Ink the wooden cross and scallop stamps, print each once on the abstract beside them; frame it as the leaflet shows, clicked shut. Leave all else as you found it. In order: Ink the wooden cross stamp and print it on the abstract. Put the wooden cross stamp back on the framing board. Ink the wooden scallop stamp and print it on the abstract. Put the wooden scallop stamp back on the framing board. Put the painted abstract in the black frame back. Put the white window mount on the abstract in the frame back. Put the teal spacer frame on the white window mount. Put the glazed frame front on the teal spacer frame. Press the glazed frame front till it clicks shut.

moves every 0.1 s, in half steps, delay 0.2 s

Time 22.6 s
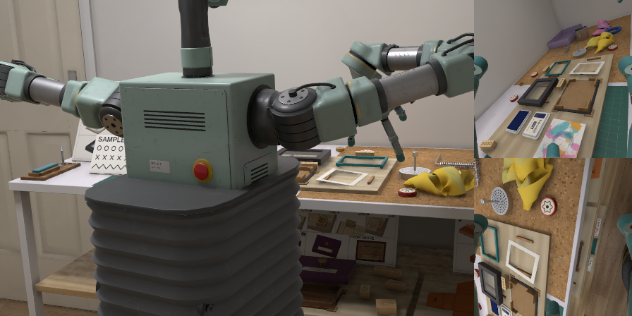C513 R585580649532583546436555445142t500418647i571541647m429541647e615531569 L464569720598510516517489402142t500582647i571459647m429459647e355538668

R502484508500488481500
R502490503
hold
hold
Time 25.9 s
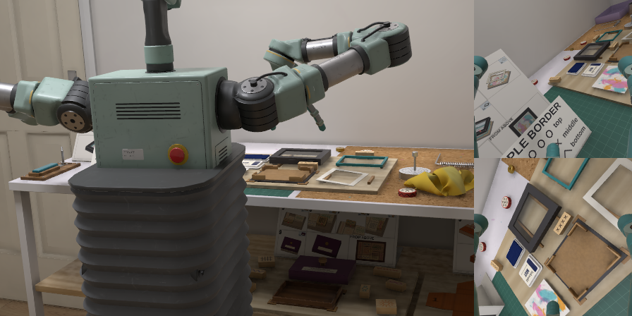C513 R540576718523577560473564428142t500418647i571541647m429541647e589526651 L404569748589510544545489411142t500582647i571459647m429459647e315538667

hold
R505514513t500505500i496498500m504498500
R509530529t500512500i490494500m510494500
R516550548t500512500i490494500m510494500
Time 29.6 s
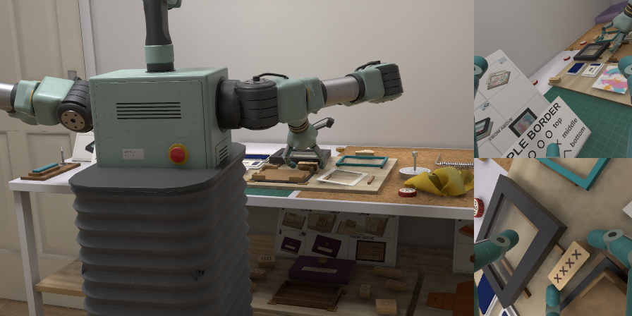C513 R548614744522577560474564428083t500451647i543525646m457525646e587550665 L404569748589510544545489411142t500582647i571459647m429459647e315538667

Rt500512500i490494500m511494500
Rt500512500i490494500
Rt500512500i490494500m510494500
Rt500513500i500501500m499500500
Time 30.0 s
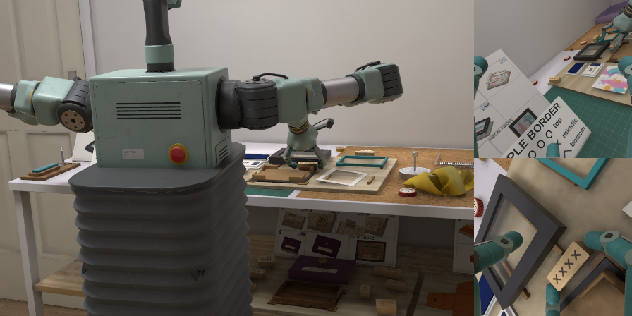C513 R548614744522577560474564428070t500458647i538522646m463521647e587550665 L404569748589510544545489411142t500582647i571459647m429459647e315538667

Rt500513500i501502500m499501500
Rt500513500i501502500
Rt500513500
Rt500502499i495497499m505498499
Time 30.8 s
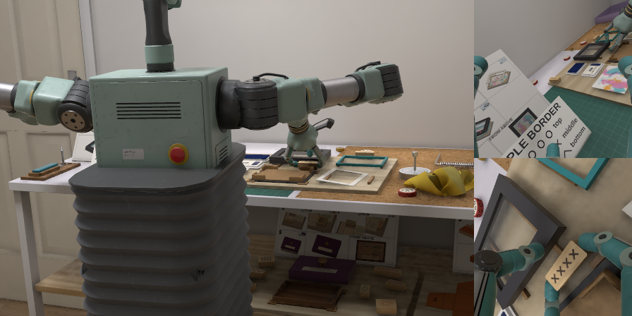C513 R548614744522577560474564428047t500482645i535517646m466517646e587550665 L404569748589510544545489411142t500582647i571459647m429459647e315538667

Rt500505497i468491487m532491487
Rt500501500
Ri467493487
Rm533493487
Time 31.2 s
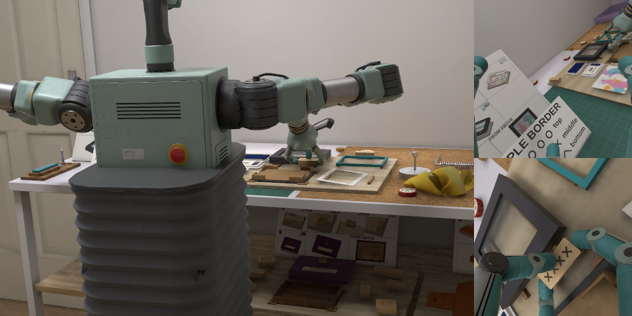C513 R548614744522577560474564428034t500495637i534509645m466509645e587550665 L404569748589510544545489411142t500582647i571459647m429459647e315538667

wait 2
R501474498m533494487
R497450503
R477434524500500502500i467494487e482458525
R452436549499500502500
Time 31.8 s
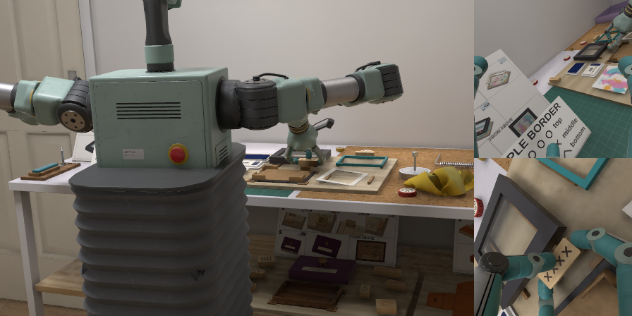C513 R548614744522577560474564428034t500495637i534509645m466509645e587550665 L404569748589510544545489411142t500582647i571459647m429459647e315538667

R426456576497500503500
R412474592494498501500t500501500
R403490599m534495487
R400496601496498501500
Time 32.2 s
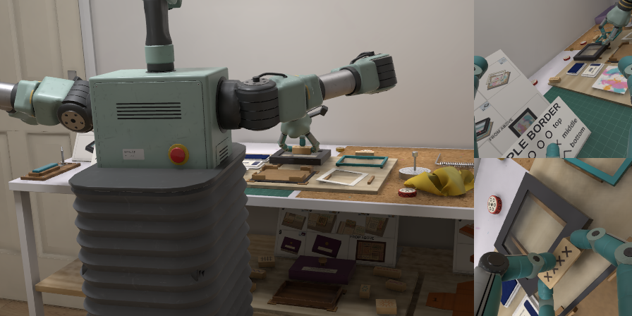C513 R543604751522577560473564428034t500495637i534509645m466509645e583544671 L404568748589510544545489411142t500582647i571459647m429459647e315538667

R400496601497498503500i466494487m534495486
R402496601497498503500
R403498599497500503500i466495487
R408502593496500501500
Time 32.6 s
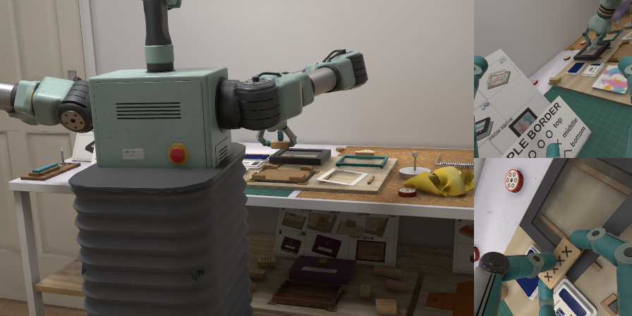C513 R527604767521579558474561425034t500495638i534509645m467509645e567544688 L404569748589510544545489411142t500582647i571459647m429459647e315538667

R431516569
R457530542
R483530515i466495486m534496486
Rt500500501
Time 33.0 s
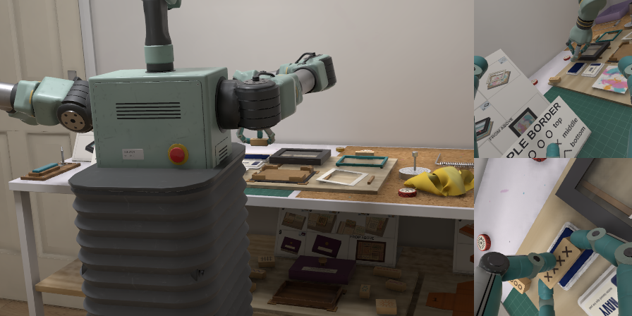C513 R512604783520581555473559424034t500495638i534510645m467509645e549546700 L404569748589510544545489411142t500582647i571459647m429459647e315537667

Rm535496486
Ri465495486
Rm535495486
R501498498500498500500
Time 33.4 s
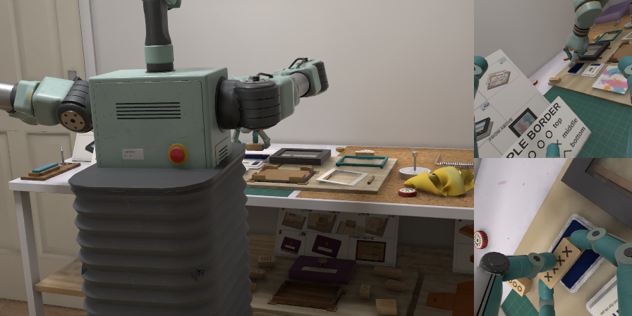C513 R509608785520581555473559424034t500495638i534510645m467509645e546549702 L404569748589510544545489411142t500582647i571459647m429459647e315537667

hold
Rt500499500
hold
R501502498
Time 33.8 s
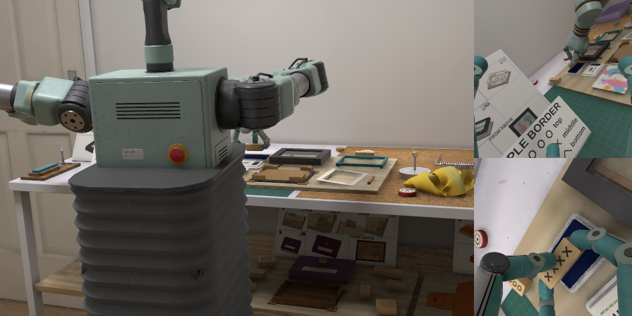C513 R509609785519581555474559423034t500495638i534510645m467509645e546549702 L404569748589510544545489411142t500582647i571459647m429459647e315537667

R501514498t500499501m535495485
R503524497500502502500
R503528497
R503524497
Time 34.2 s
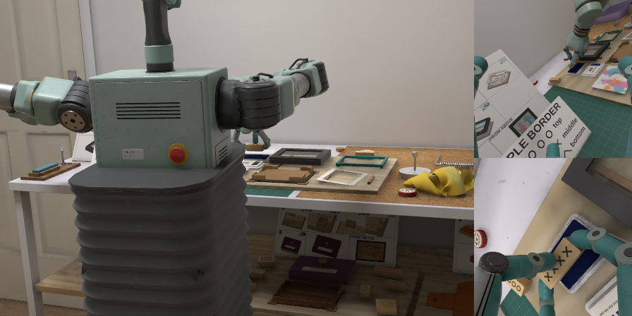C513 R509609785519581555474559423034t500495638i534510645m467509645e546549702 L404569748589510544545489411142t500582647i571459647m429459647e315537667

R501520498500500500500
R501514498i464495485m536495485
Rt500499501
Ri464496486
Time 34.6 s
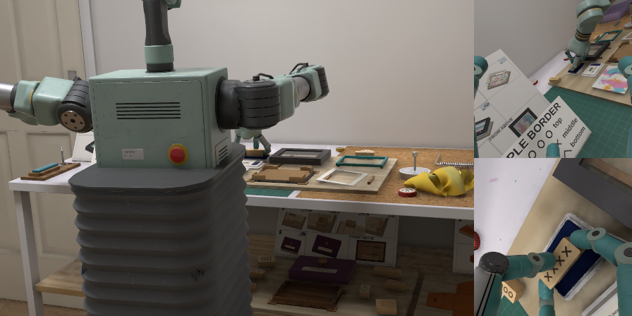C513 R510613785519581555473559424034t500495638i534509645m467509645e546552702 L404569748589510544545489411142t500582647i571459647m429459647e315537667

Rt500499501i465497486m535496485
hold
Rm535496486
R501506498m535497486
R501488498i465497487
R498468492t500498501e498474500
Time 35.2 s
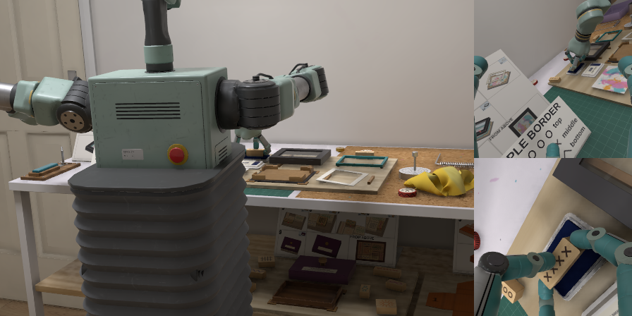C513 R510614785519581556473559424034t500494638i534509644m467509645e546553702 L404569748589510544545489411142t500582647i571459647m429459647e315538667

R482452469e503460497
R462446439i464496486e507450494
R444462407500502500500t500499501
R433478391500504500500
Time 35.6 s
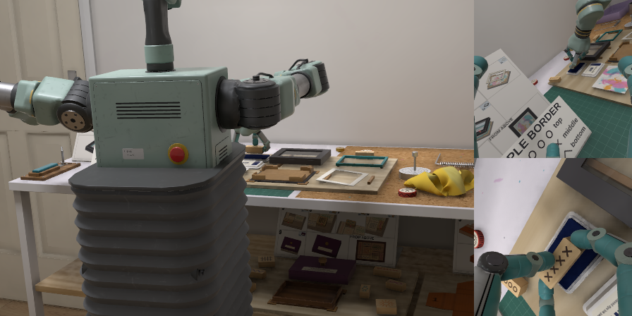C513 R508609783519581555473558423035t500493638i534510645m467509645e547550702 L404569748589510544545489411142t500582647i571459647m429459647e315538667

R430492384
R428496384500504500500
R428498384
R428500386e454466514
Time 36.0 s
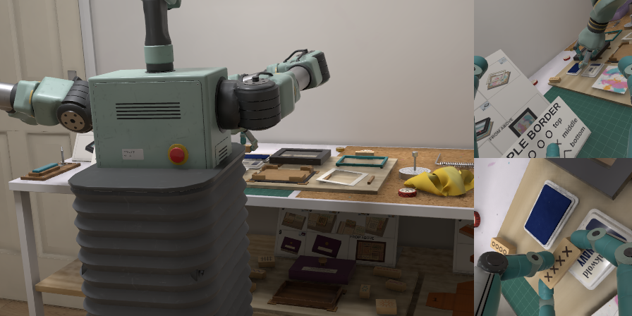C513 R498606767520581556472559424035t500493639i534510645m467509645e547543701 L404569748589510544545489411142t500582647i571459647m429459647e315537667

R438510400498502500500e448468515
R451524421
R471538452498504500500
R487544474e476518512
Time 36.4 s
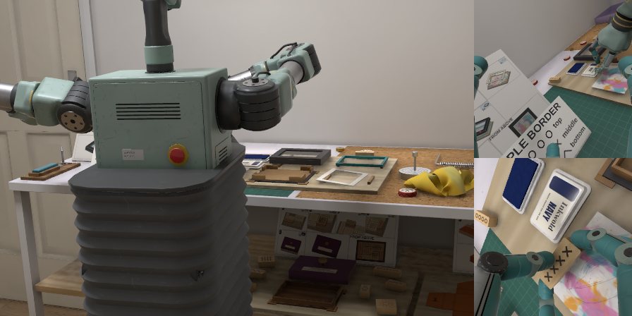C513 R486607749521581555471559425035t500493639i534510645m467509645e541538703 L404569748589510544545489411142t500582647i571459647m429459647e315538667

R498542490e482514509
R501532496e485506506
R501520498e488502503
Rm536497486e492500502
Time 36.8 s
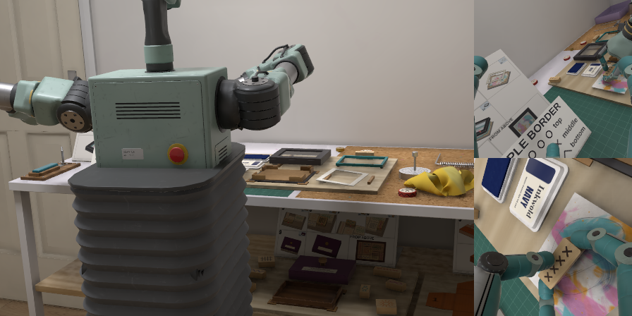C513 R484614745521581554470558425035t500493639i534510645m467509645e536539705 L404569748589510544545489411142t500582647i571459647m429459647e315537667

Ri464497486
Ri464498486
Rm535497486
hold
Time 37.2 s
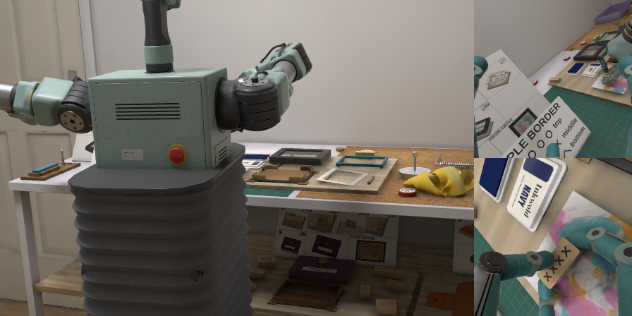C513 R484614745521581555470559425035t500493639i534509644m467509645e535538705 L404568748589510544545489411142t500582647i571459647m429459647e315538667

R501496498
R501472498
R520452497
R555436497500498500500
R593444493m535497486
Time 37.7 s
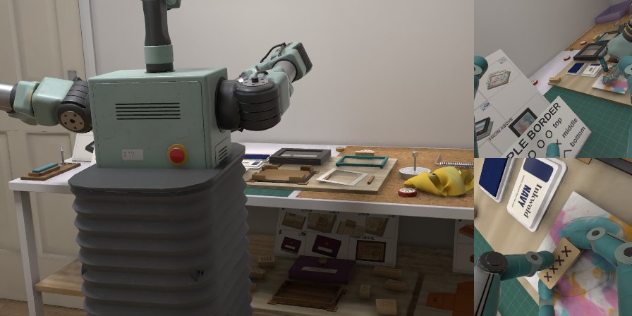C513 R484614745521581554470558424035t500493639i534509645m467509645e535537705 L404569748589510544545489411142t500582647i571459647m429459647e315538667

R624464492
R638484492
R646494492
R646496492500498500500
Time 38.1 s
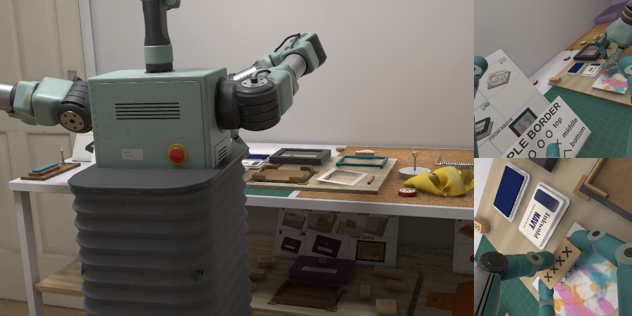C513 R495606745521581554471558424035t500493639i534510645m467509645e547531699 L404569748589510544545489411142t500582647i571459647m429459647e315538667

R646496492
R646498492
R648498490498500500500e598514399
R638504492e585518404
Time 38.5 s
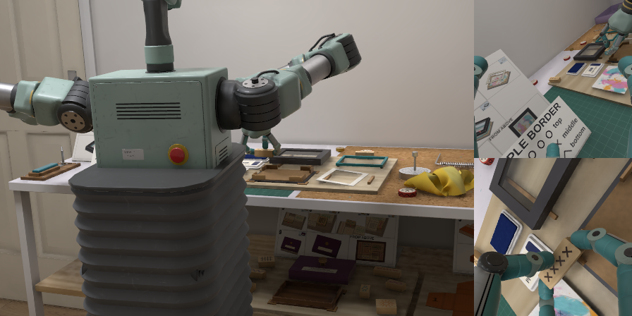C513 R518605744520581554471558424035t500493639i534510645m467509645e567533686 L404569748589510544545489411142t500582647i571459647m429459647e315538667

R624516492e568520417
R593532493500498500500e546532443
R554546495m535498486e526534471
R524550498e511532493
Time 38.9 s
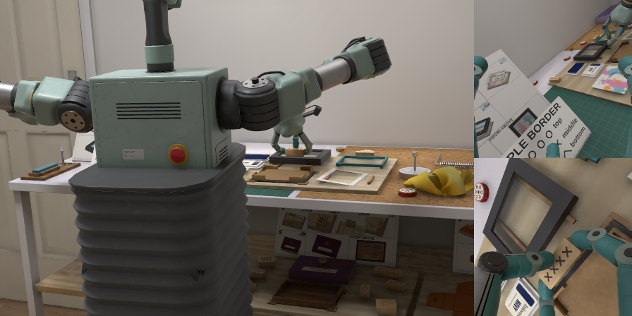C513 R541606743520582554471557423035t500493639i534510645m467509645e582535670 L404569748589510544545489411142t500582647i571459647m429459647e315538667

R508548498
R501536498
R500522498
Ri481496495m519496495
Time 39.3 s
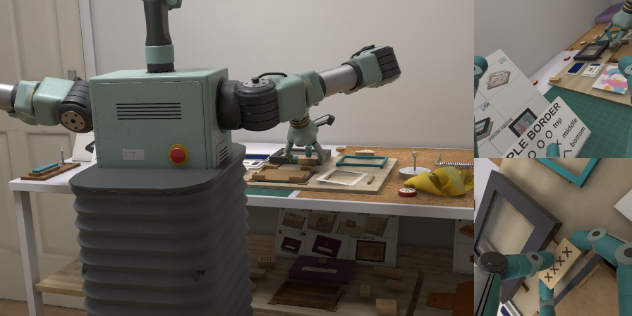C513 R548614743519582554472557423035t500493639i534510645m467510645e585540666 L404569748589510544545489411142t500582647i571459647m429459647e315538667

R501500498i499500500m501500500
R501496498502500500500t500498500i501501500m499501500
R502496500t500497500i502502500m498502500
R502496500t500496501i502502500m498502500
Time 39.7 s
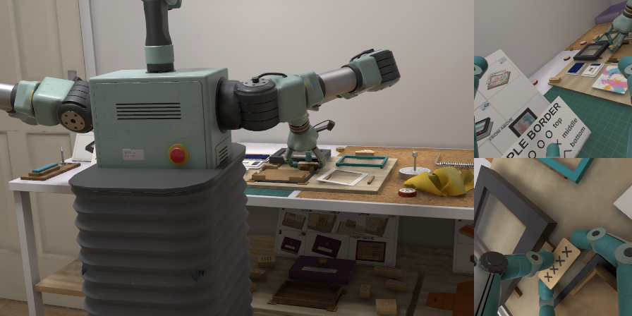C513 R548617743520582554472557423036t500493639i535509645m466509645e585542667 L404569748589510544545489411142t500582647i571459647m429459647e315538667

R502494500504500499500t500485504i505507501m495507501
R502494500t500470506i512514501m488514501
R502492501506500499500t500467506i511514501m489514501
R502492501506500499500t500475503i506509500m494509500
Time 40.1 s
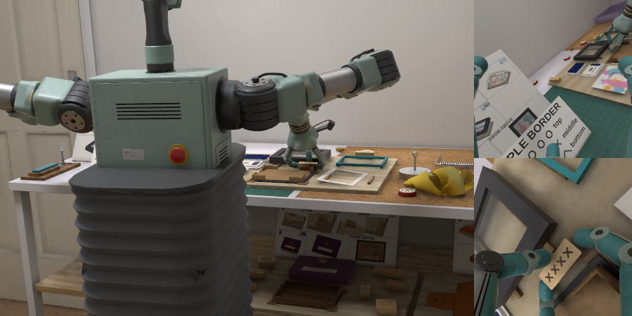C513 R548616743520581555472558424045t500487640i538512645m463512645e585542667 L404569748589510544545489411142t500582647i571459647m429459647e315538667

R502492501508500498500t500487501i501505500m500504500
R502492501508500498500m501503500
R503492503508500498500i499502500m502501500
R503492503508500498500t500499500m503499500
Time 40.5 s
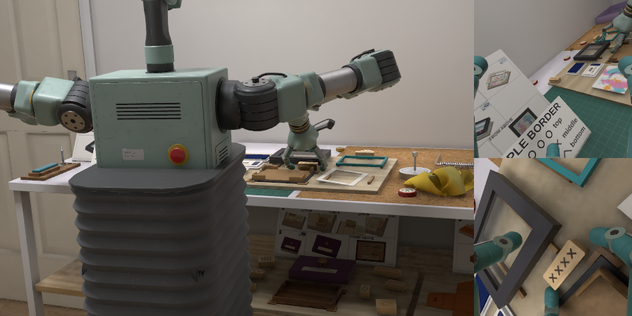C513 R548615744521579557473561426085t500453646i546525646m454525646e586543666 L404569748589510544545489411142t500582647i571459647m429459647e315538667

Ri498499500
Ri498498500
hold
hold
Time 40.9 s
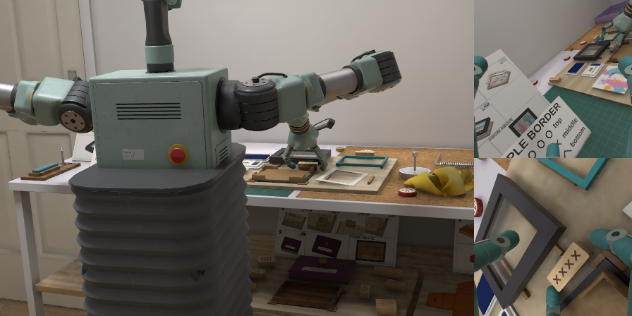C513 R548614744521577560473564428085t500451646i545527646m457525646e586543666 L404569748589510544545489411142t500582647i571459647m429459647e315538667

R500478498
R504456499
R523438509498502500500
R549434521496502501500
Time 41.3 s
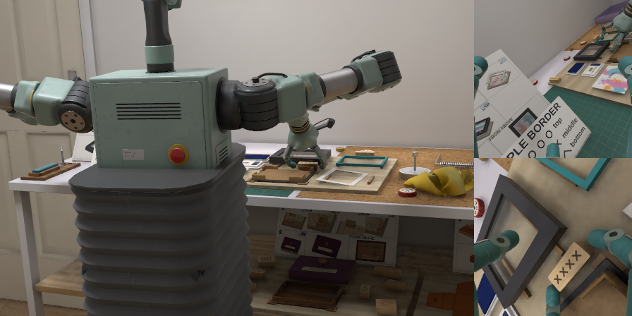C513 R548613744521577561473564428083t500451646i544525646m457525646e586543666 L404569748589510544545489411142t500582647i571459647m429459647e315538667

R577450536492502502500e509474477
R598468546492502502500e508486482
R612482552491502504500e505494488
R616490553493504504500
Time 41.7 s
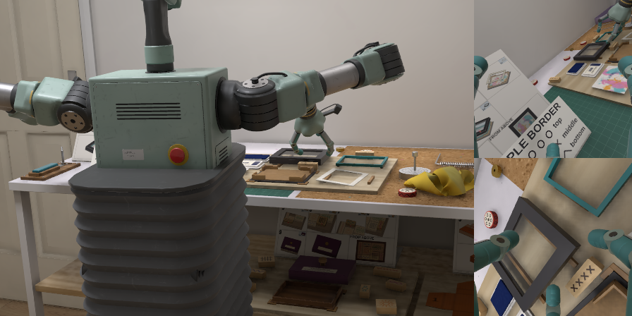C513 R556604748522578558472562427083t500451646i544525646m457525646e587538663 L404569748589510544545489411142t500582647i571459647m429459647e315538667

R617490555493504504500
R616492553493504504500
R613492554493502504500
R608492551493502504500
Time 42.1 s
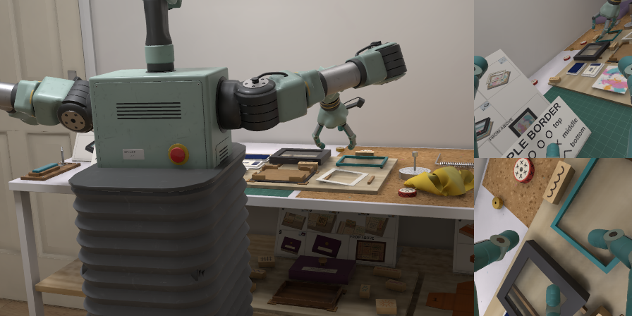C513 R575603757521582554470558424083t500451646i544525646m457525646e588538661 L404569748589510544545489411142t500582647i571459647m429459647e315538667

R589492542494502501500
R567492531496502501500
R539494517
hold
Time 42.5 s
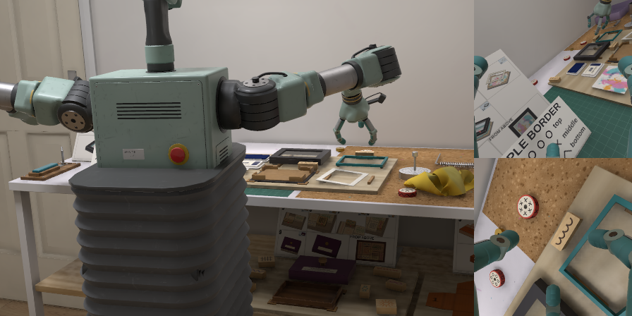C513 R591602765520584550468554422083t500451646i544525646m457525646e586540666 L404569748589510544545489411142t500582647i571459647m429459647e315538667

R506498500
hold
R501498498
hold
R502504501
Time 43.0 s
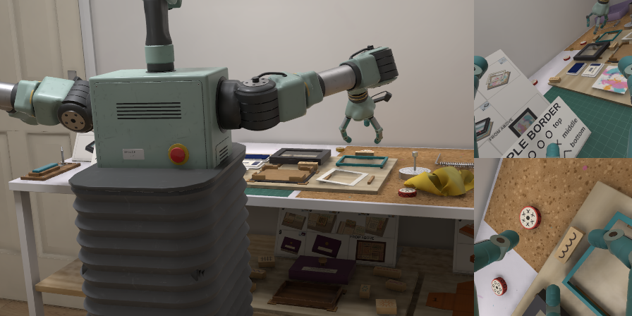C513 R595602767520585549467553422083t500451646i544525646m457525646e584540668 L404569748589510544545489411142t500582647i571459647m429459647e315537667

R507516511498502500500
R509530520
R511542526500504500500
R510546524
R508542516
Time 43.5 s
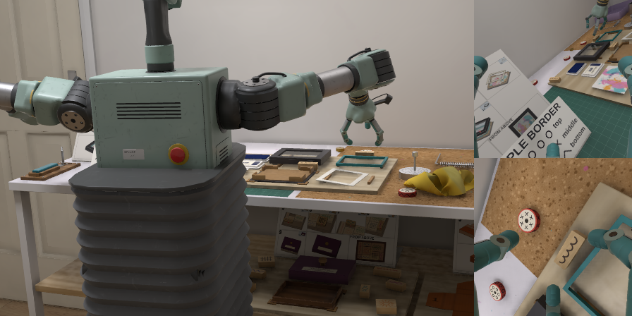C513 R596605769520585548466552422083t500451646i544525646m457525646e583542670 L404569748589510544545489411142t500582647i571459647m429459647e315538667

R504536507
R502532501500500498500
R501524498
hold
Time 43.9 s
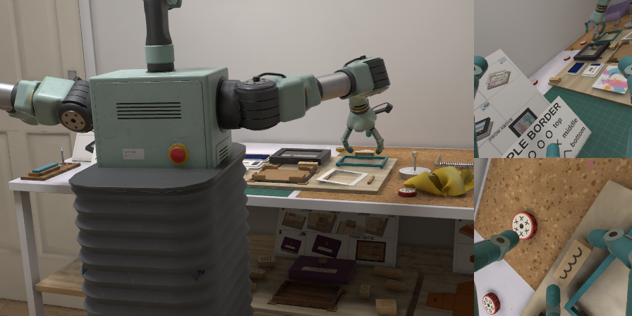C513 R597612772521585549466553422083t500451646i544525646m457525646e581547674 L404569748589510544545489411142t500582647i571459647m429459647e315537667

R500506498500500500500
R500500498
Rt500508500i492496500m507496500
Rt500512500i489494500m510494500
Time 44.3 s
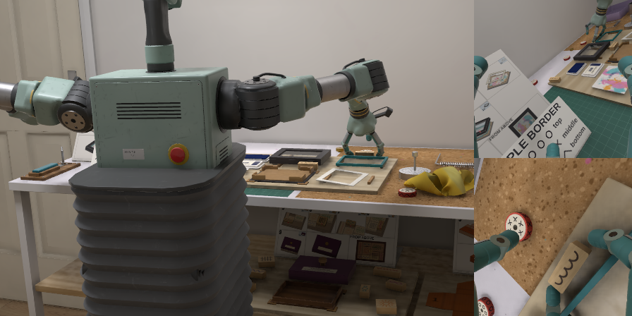C513 R597615772521585548466553422083t500451646i544525646m457525646e580549675 L404569748589510544545489411142t500582647i571459647m429459647e315537667

Rt500512500i489494500m510494500
Rt500511500i490494500m510494500
Rt500511500i501501500m500501500
Rt500511501m499502500
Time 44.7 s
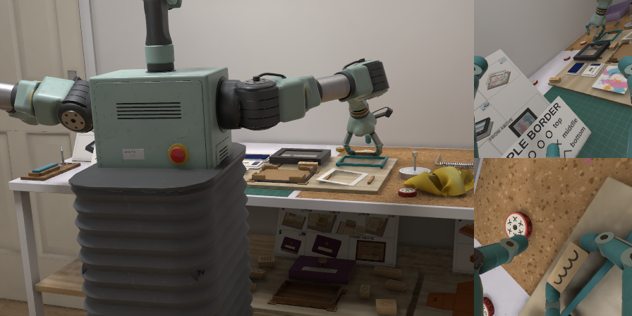C513 R597615772521585548466553422063t500463646i535520647m464520647e580549675 L404569748589510544545489411142t500582647i571459647m429459647e315537667

Rt500511501
Rt500512500
Rt500504499i496498500m504498499
Rt500506496i486492497m515492496
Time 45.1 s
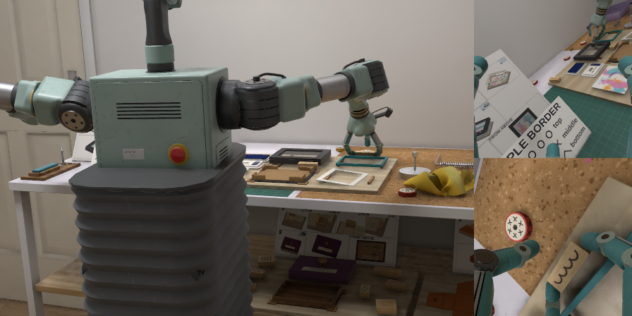C513 R597615772521585548466553422056t500476647i537521647m463521647e580549675 L404569748589510544545489411142t500582647i571459647m429459647e315537667

Rt500512492i474485491m526485491
Rt500519488i467482485m533482485
Rt500514491
Rt500506496i468490487m532490487
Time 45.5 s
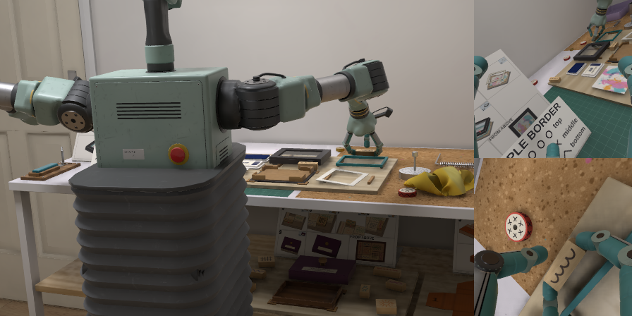C513 R597615772521585548466553422041t500488641i534513646m466513645e580549675 L404569748589510544545489411142t500582647i571459647m429459647e315537667

Rt500502500
hold
hold
hold
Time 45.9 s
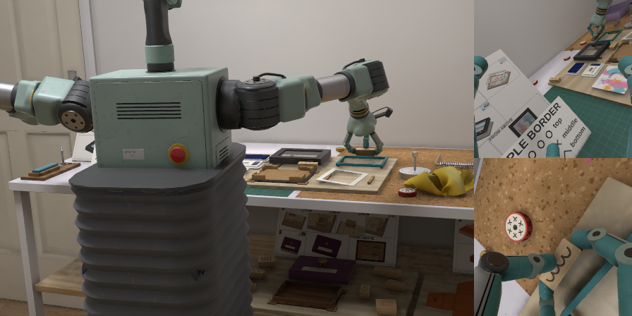C513 R597615772521585548466553422034t500496637i534510645m466509645e580549675 L404569748589510544545489411142t500582647i571459647m429459647e315537667

R500474498
R496452499
R468434502
R435436506498500500500
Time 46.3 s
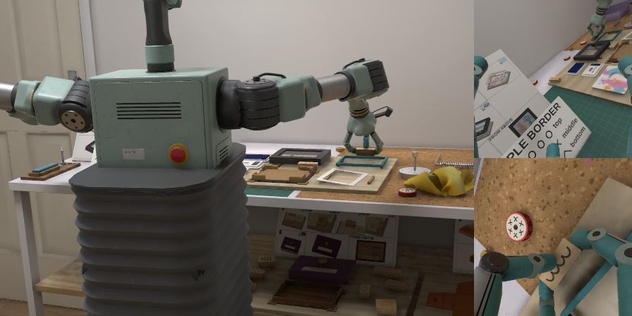C513 R597614773521585548466553422034t500496637i534510645m466509645e580549675 L404569748589510544545489411142t500582647i571459647m429459647e315537667

R400454513
R378474516496500501500e464466536
R366490517e457474544
R362496518497500503500e451478549
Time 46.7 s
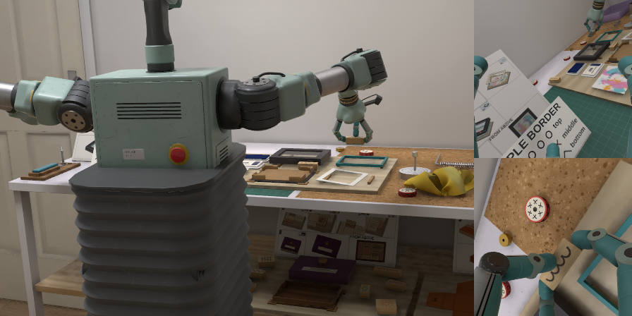C513 R587605774521585548466552422034t500496637i534510645m466509645e579542676 L404568748589510544545489411142t500582647i571459647m429459647e315537667

R360496518497498503500
R362496518
R362498518
R362498518497500503500
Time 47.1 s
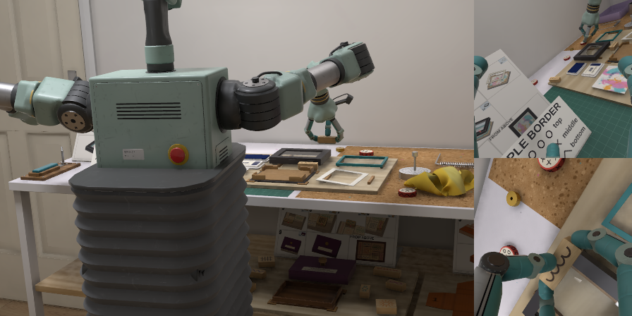C513 R565604777520586546466550421034t500496637i534510645m466509645e572538682 L404569748589510544545489411142t500582647i571459647m429459647e315538667

R362498518
R362498518497498503500
R362498518
R362496518496498501500
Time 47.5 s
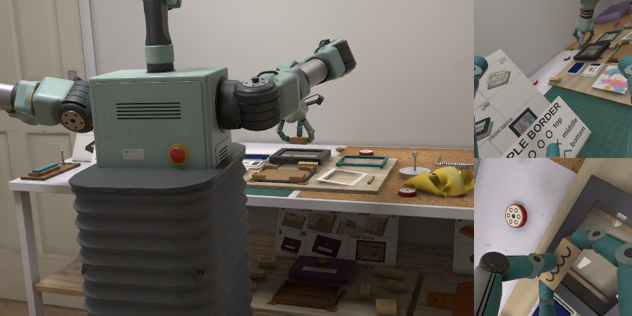C513 R542604781519587545465549420034t500496637i534510645m466509645e562536691 L404569748589510544545489411142t500582647i571459647m429459647e315538667

R364496518
R372500516
R403516510
R441530504
